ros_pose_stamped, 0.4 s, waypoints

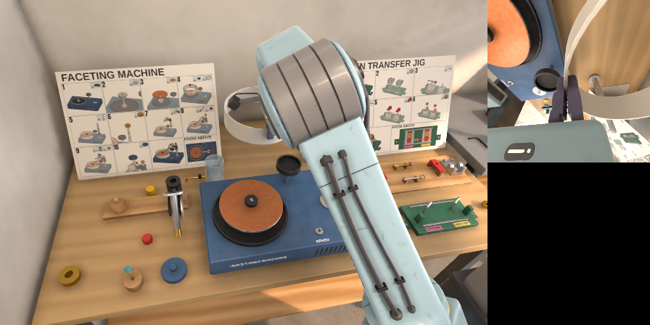R 145 -541 198, 1 0 -100, 3 -100 0, 3. Base. Camera 344 29 690, -16 -69 -71, -98 19 4
pose: {position: {x: 0.1455, y: -0.5414, z: 0.1979}, orientation: {x: 1.000, y: 0.015, z: 0.004, w: 0.002}}
gripper: {position: 0.0028}
base: {forward: 0.0000, left: 0.0000, turn_left: 0.000}

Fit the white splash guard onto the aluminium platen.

pose: {position: {x: 0.1388, y: -0.4782, z: 0.2041}, orientation: {x: 0.967, y: 0.256, z: 0.003, w: 0.002}}
gripper: {position: 0.0000}
base: {forward: 0.0001, left: 0.0000, turn_left: 0.000}
